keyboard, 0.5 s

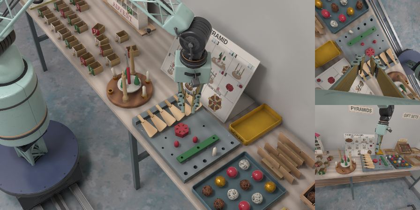R 107 1125 975, -2 100 1, -100 -2 6, 23. Base. Camera 1281, -1 75 66, 100 1 0

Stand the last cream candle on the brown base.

> d80 f52 s90 q3
